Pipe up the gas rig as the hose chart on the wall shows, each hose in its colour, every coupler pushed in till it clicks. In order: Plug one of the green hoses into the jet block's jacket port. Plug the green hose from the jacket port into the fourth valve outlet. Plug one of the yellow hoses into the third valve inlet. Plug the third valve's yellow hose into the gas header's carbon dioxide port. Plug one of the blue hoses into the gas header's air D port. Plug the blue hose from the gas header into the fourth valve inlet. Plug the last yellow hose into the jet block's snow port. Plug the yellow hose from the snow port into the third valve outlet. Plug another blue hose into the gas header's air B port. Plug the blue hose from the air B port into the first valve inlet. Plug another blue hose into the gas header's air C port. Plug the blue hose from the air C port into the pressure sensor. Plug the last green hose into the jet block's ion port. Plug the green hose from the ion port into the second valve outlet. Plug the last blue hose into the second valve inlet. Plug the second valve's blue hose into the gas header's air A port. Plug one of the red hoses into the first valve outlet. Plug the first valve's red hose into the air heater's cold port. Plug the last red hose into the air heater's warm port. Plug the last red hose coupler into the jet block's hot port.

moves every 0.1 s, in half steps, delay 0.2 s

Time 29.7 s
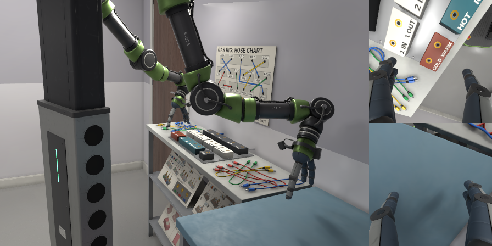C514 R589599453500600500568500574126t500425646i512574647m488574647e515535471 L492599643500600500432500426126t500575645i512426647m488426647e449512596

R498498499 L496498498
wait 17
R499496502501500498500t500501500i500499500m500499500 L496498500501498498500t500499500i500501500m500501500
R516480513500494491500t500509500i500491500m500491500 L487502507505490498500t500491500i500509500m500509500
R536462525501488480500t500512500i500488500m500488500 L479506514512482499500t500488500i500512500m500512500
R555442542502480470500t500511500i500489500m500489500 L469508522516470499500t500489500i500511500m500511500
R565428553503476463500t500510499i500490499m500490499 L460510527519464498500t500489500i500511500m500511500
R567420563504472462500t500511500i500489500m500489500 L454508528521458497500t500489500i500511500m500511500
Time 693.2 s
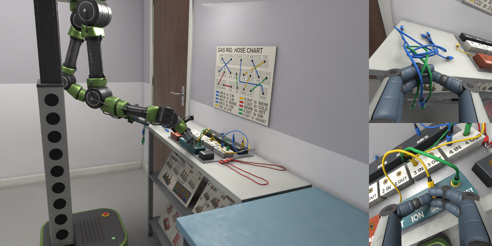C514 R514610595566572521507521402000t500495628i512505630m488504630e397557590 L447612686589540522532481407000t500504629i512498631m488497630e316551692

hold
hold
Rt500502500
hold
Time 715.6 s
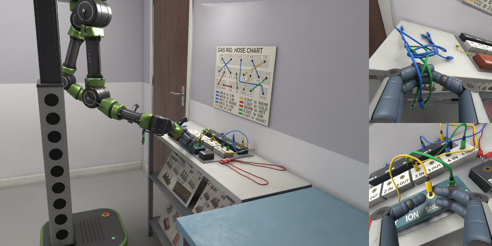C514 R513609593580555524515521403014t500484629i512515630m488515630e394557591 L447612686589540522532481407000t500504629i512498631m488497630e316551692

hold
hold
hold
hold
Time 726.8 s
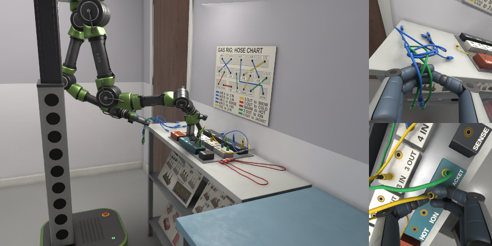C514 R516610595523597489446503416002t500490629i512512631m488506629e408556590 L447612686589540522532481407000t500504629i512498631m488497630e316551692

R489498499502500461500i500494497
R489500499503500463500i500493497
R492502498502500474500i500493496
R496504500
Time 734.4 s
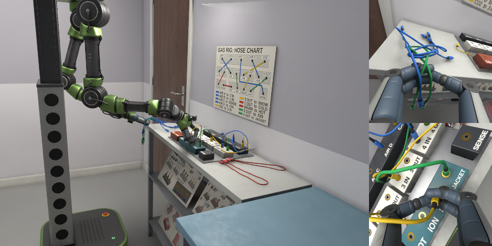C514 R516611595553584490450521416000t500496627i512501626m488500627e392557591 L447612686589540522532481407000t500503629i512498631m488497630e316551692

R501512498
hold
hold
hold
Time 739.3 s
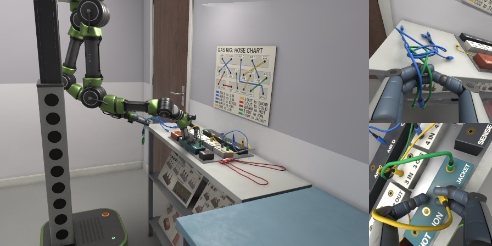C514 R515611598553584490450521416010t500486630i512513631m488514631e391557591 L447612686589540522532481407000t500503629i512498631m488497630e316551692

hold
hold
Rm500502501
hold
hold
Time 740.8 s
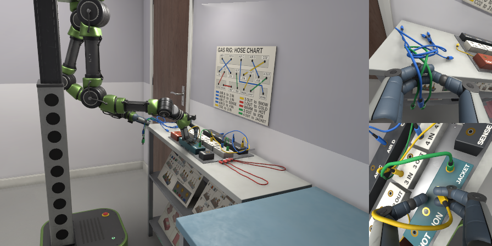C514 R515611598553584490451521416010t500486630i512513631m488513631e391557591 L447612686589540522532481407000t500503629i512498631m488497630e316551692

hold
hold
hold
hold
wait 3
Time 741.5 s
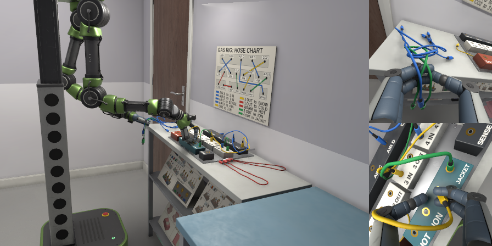C514 R515611598553584490451521416010t500486630i512513631m488513631e391557591 L447612686589540522532481407000t500503629i512498631m488497630e316551692

Rm500502500
hold
R496506498503500504500i500506503
R500500500510498512500
R504498502519498521500
R505496503523496525500
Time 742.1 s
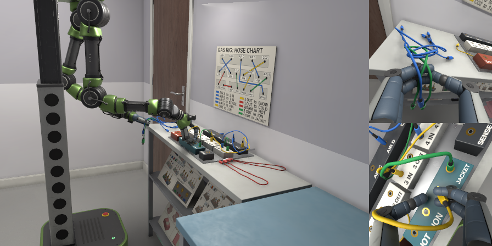C514 R515611598553584490450521416010t500486630i512513631m488513630e391557591 L447612686589540522532481407000t500503629i512498631m488497630e316551692

R504496500526496529500
R504496500526496529500m500499500
R504498500526496529500i500502502
R506498501526496529500i500502501m500498500
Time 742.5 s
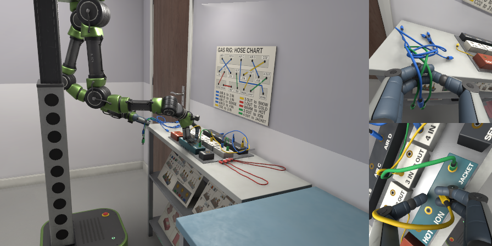C514 R516610599542591500449524417012t500486630i512516632m488515631e397557590 L447612686589540522532481407000t500503629i512498631m488497630e316551692

R506500501526496529500i500501501m500497500
R508500502526496529500i500500501
R508500502527496527500m500497500
R508502502527496527500i500499500m500496499
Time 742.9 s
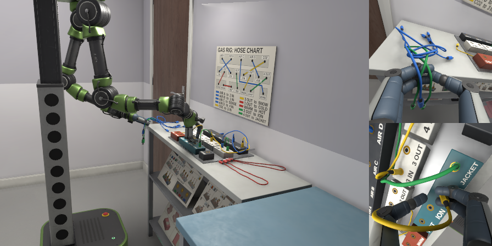C514 R516610599527595514447527420012t500486630i512516632m488515631e407557589 L447612685589540522532481407000t500503629i512498631m488497630e316551692

R507502504523496525500i500498500
R505506503
R501506503i500499500m500497499
R498508504504500502500i500499499
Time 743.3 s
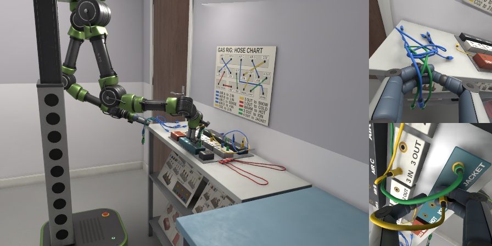C514 R518610599510595529444530423011t500486630i512515632m488513631e418554586 L447612685589540522532481407000t500503629i512498631m488497630e316551692

R496508503i500499499
hold
R498506504i500499500
Rm500500501
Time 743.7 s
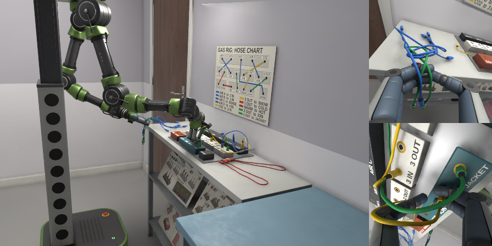C514 R518610599508595531443530423009t500486630i512513630m488511630e419554586 L447612686589540522532481407000t500503629i512498631m488497630e316551692

hold
Rm500501501
Ri500500501
Rm500502501
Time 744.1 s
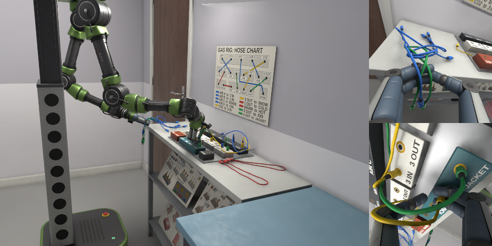C514 R518610599508595531443530423008t500486630i512512630m488511630e419554586 L447612686589540522532481407000t500503629i512498631m488497630e316551692

hold
Rm500502501
R498506504i500501501m500502501
hold
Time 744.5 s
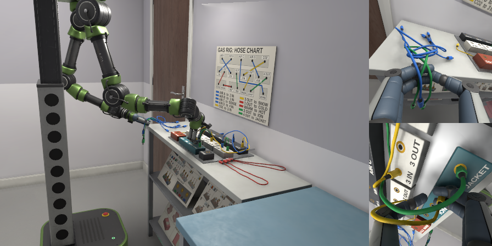C514 R518610599508595531443530423009t500486630i512513630m488512630e419554586 L447612686589540522532481407000t500503629i512498631m488497630e316551692

R499508502
R500508500m500503502
R497510501
R496508500
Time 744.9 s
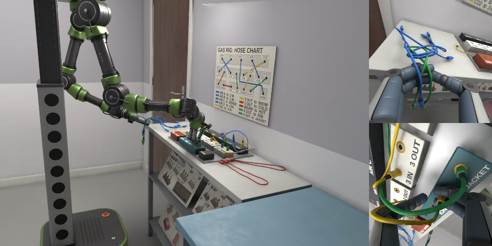C514 R518611599508595531443530423009t500486630i512513631m488512630e420554586 L447612686589540522532481407000t500503629i512498631m488497630e316551692

R494510504
R495510504
R499512506m500503502
R500512504
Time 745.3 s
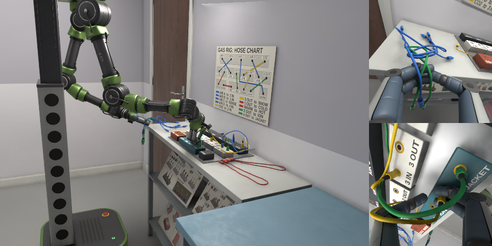C514 R518611599508595531444530423009t500486630i512513631m488512630e420554585 L447612686589540522532481407000t500503629i512498631m488497630e316551692

R501512503
R498510499
R497512501
hold
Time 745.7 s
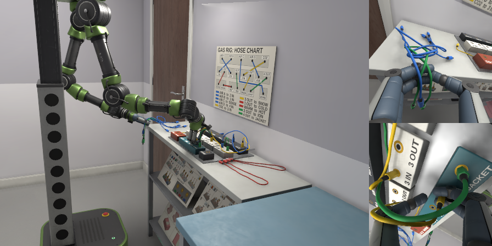C514 R518612599508595531443530423009t500486630i512512630m488513631e420554586 L447612686589540522532481407000t500503629i512498631m488497630e316551692

Ri500502502
hold
Ri500503503
Rm500503502
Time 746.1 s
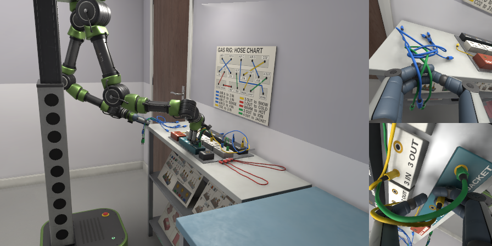C514 R518612599508595531443530423009t500486630i512512630m488513630e420554586 L447612686589540522532481407000t500503629i512498631m488497630e316551692

hold
Ri500504503
hold
hold
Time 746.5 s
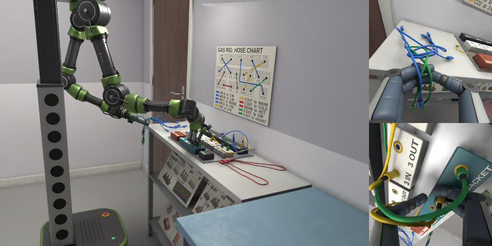C514 R518612599508595531443530423009t500486630i512512630m488513630e420554586 L447612686589540522532481407000t500503629i512498631m488497630e316551692

Rt500498500i500507504m500506502
Rt500494500i500512504m500511502
Ri500513504m500512502
Ri500514504m500512502
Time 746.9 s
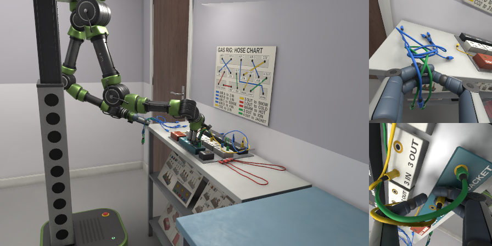C514 R518612599508595531443530423010t500485630i512512630m488513630e420554586 L447612686589540522532481407000t500503629i512498631m488497630e316551692

Ri500512503m500510502
Ri500512503m500509502
hold
R493512496i500511504
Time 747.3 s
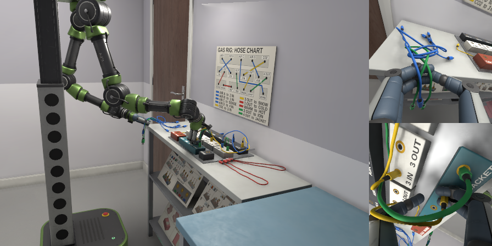C514 R519612600508595531444530423021t500480630i512517630m488519630e420554586 L447612686589540522532481407000t500504629i512498631m488497630e316551692

R492512494
R489510490m500507503
R488510489i500511505
R487510486
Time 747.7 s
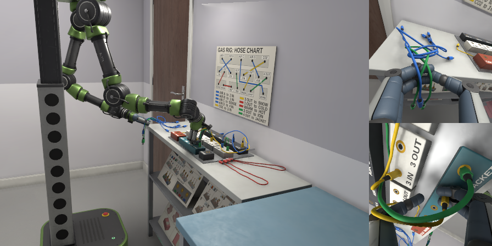C514 R519612600508595531444530423021t500480630i512518629m488520630e420554586 L447612686589540522532481407000t500504629i512498631m488497630e316551692

R487508486i500512505m500507503
R485508486
R485508486i500513505m500507503
R486506484i500514505
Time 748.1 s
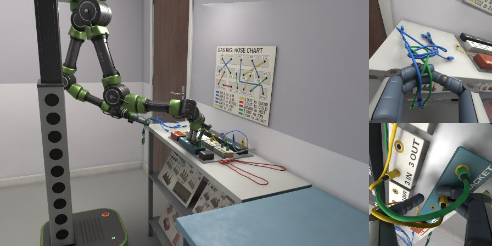C514 R518612599508595531444530423021t500480630i512517630m488519631e419554586 L447612686589540522532481407000t500504629i512498631m488497630e316551692

R486506484m500506502
R487506486i500514505
Rm500502501
Rm500501500
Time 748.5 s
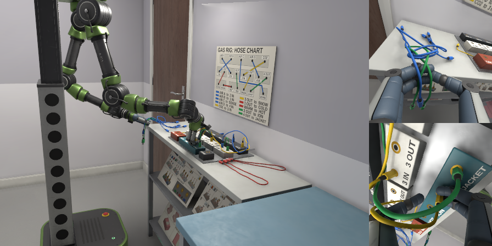C514 R517612597508595531444530423024t500480630i512519631m488523632e419554585 L447612686589540522532481407000t500504629i512498631m488497630e316551692

Rm500499500
Ri500509504m500498499
Rm500497499
Ri500508504m500496498
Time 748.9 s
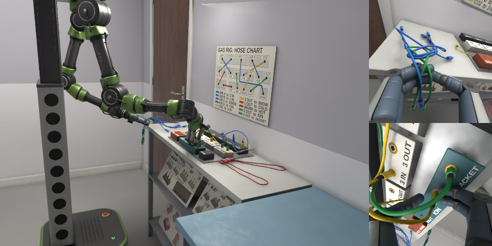C514 R516611596509595531444530423026t500480630i512521631m488524633e418554585 L447612686589540522532481407000t500504629i512498631m488497630e316551692

Ri500507504m500496499
hold
Ri500506504
hold
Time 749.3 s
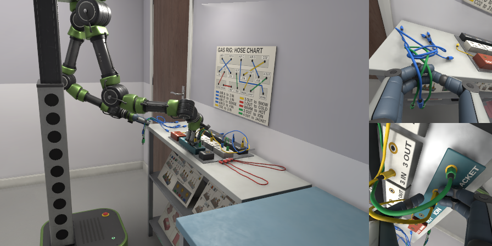C514 R516611597509595531444530423024t500480630i512522631m488521631e418554585 L447612686589540522532481407000t500504629i512498631m488497630e316551692

Ri500505504
hold
Ri500504504
hold
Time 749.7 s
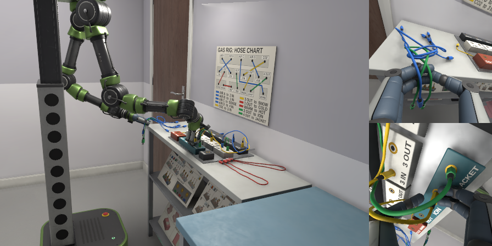C514 R516611596509595531444530423023t500480630i512521631m488519631e418554585 L447612686589540522532481407000t500503629i512498631m488497630e316551692

Ri500504504
Ri500503504
hold
Ri500503503
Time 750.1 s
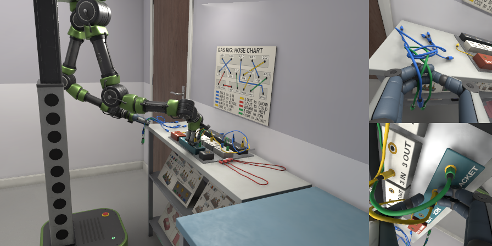C514 R516611596509595531443530423022t500480630i512521631m488519631e418554585 L447612686589540522532481407000t500503629i512498631m488497630e316551692

hold
R498508504
R498502504i500503503
R498498504500500500500
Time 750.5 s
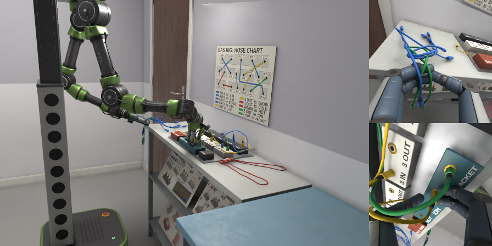C514 R516611596509595531443530423022t500480630i512520631m488519631e418554585 L447612686589540522532481407000t500504629i512498631m488497630e316551692

R497490501493502501500i500502502
R496486498483504503500
R495482497475508505500
R495482497470508505500i500498498
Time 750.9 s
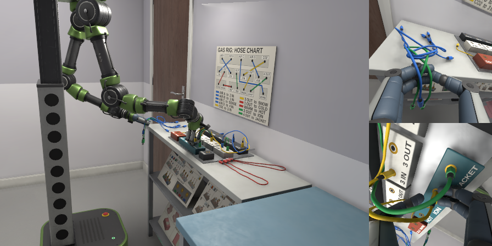C514 R516611596508595529443528423023t500480630i512522633m488519631e417555586 L447612686589540522532481407000t500504629i512498631m488497630e316551692

R492482498469508504500
R493484496469508504500i500497498
R491486495469508504500
R491486495471508503500i500499499
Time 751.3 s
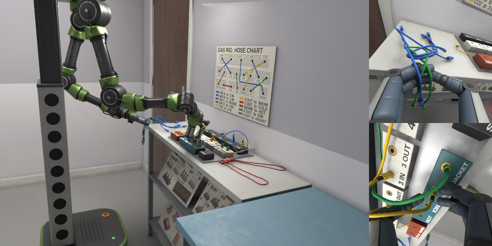C514 R515609596506599515439516422022t500480630i512521632m488519631e416555587 L447612686589540522532481407000t500504629i512498631m488497630e316551692

R493490496479506503500
hold
R496496498
hold
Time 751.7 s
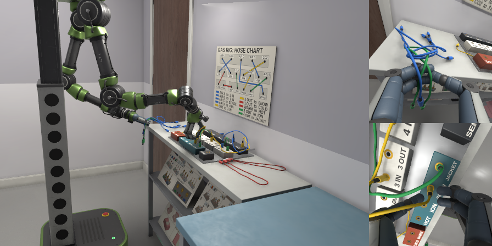C514 R514607595505600498436502423022t500480630i512519631m488519631e414555589 L447612686589540522532481407000t500504629i512498631m488497630e316551692

hold
hold
hold
hold
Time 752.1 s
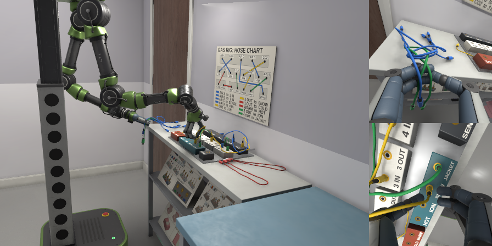C514 R514606594504600496435500424022t500480630i512519631m488519631e414555589 L447612686589540522532481407000t500504629i512498631m488497630e316551692

R496498503t500502500i500498500m500498500
R497498505t500505500i500495500m500495500
Rt500505500i500495500m500495500
Rt500505500i500495500m500495500
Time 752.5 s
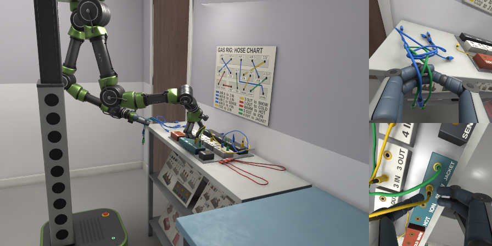C514 R514606594504600496435500424021t500480630i512519631m488519631e414555589 L447612686589540522532481407000t500504629i512498631m488497630e316551692

Rt500505500i500495500m500495500
Rt500505500i500495500m500495500
Rt500505500i500495500m500495500
R498500499t500505500i500495500m500494500
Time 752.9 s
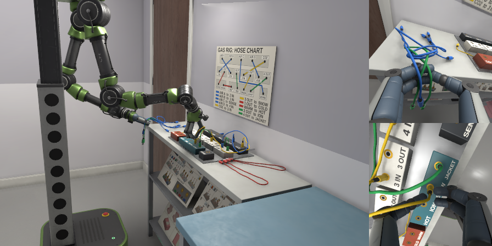C514 R514606595504600496436500424009t500486630i512513631m488513631e414555589 L447612686589540522532481407000t500504629i512498631m488497630e316551692

Rt500505500i500495500m500494500
R498502499t500500499i500499500m500494500
R497504501t500500499m500494499
R497506501t500504497i500496497m500498498
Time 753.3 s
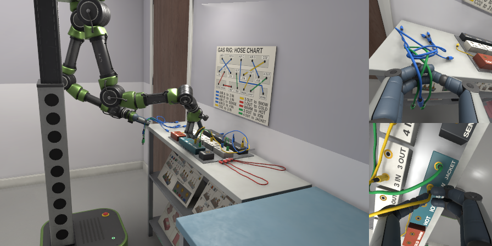C514 R514606595504600496435500424000t500491630i512509632m488507631e414555589 L447612686589540522532481407000t500504629i512498631m488497630e316551692

Rt500512492i500490494m500494494
Rt500518487i500485491m500489492
Rt500520484i500482489m500488491
Rt500517486m500490493
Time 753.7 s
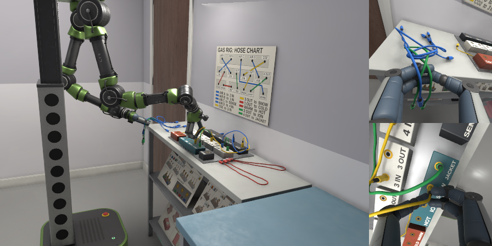C514 R514607595505600496435500424000t500492628i512510631m488501628e414555589 L447612686589540522532481407000t500504629i512498631m488497630e316551692

Rt500517487
Rm500492494
R497504501
R497504505
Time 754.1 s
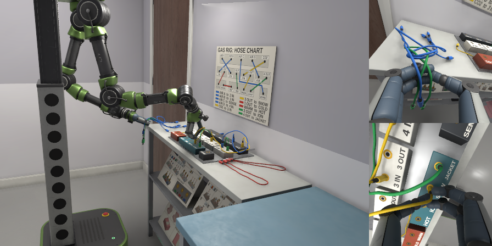C514 R514607595505600496435500424000t500494627i512510631m488499627e414555589 L447612686589540522532481407000t500503629i512498631m488497630e316551692

R497506505
R497510505
R498512504
R498516504
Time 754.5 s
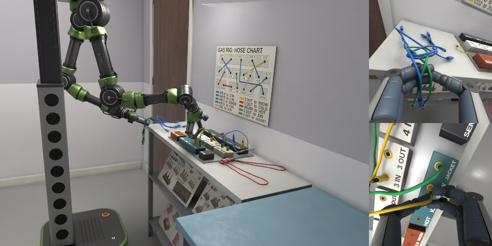C514 R514607595505600496435500424000t500495627i512511631m488499627e414555589 L447612685589540522532481407000t500503629i512498631m488497630e316551692

R498518504
R497520505
R495522504
R494524504
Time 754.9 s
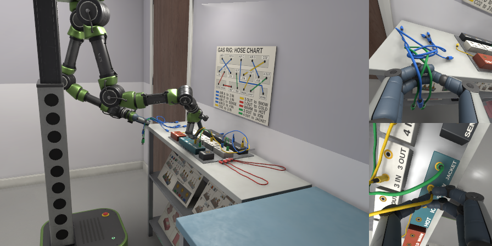C514 R514607595505600496435500424000t500495627i512511631m488499627e414555589 L447612686589540522532481407000t500503629i512498631m488497630e316551692

R493522501
R495522497t500514489m500492495
R495518497
R496518498
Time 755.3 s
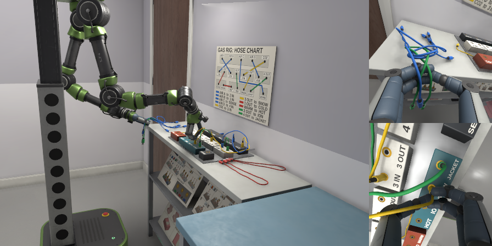C514 R514609596505600496435500424000t500496626i512509629m488499627e414555590 L447612686589540522532481407000t500503629i512498631m488497630e316551692

hold
hold
hold
hold
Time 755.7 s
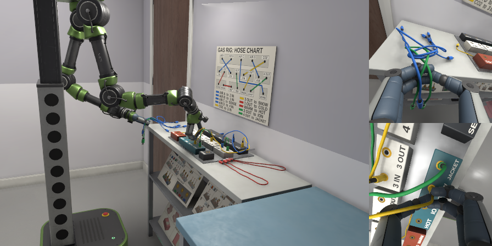C514 R514609596505600496435500424000t500496626i512509629m488499627e414555589 L447612686589540522532481407000t500503629i512498631m488497630e316551692

hold
R496508500i500483492
R496498500t500510493i500487494m500496497
R497496501t500499499i500496498m500506501
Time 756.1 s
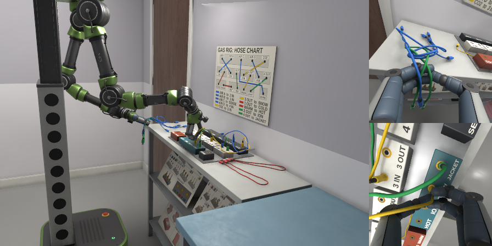C514 R514609596505600496435500424000t500496626i512509629m488499627e414555589 L447612686589540522532481407000t500503629i512498631m488497630e316551692

R496490500t500489503i500505501m500515504
R491476500t500487503i500507501m500516503
R484458501t500487504i500509501m500512503
R476444499t500494502i500508500
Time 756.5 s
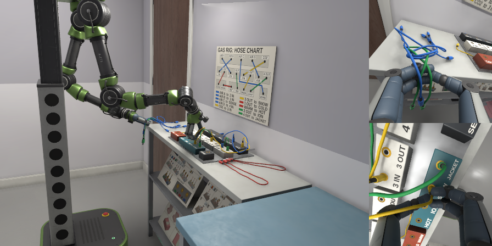C514 R514608596504600496436500424000t500491627i512510630m488507629e414555589 L447612686589540522532481407000t500503629i512498631m488497630e316551692

R468432497i500507498
R466438496i500501499
R471444494t500501500
R475446492i500498500
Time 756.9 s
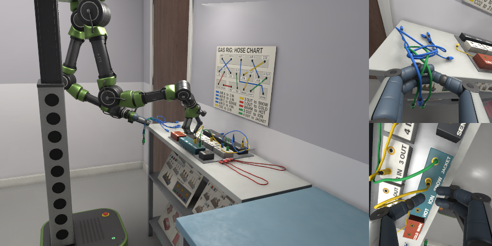C514 R511600596505600496436500424017t500482630i512518631m488515630e412556590 L447612686589540522532481407000t500503629i512498631m488497630e316551692

R478450491
R482464491
R489478495i500499500
hold
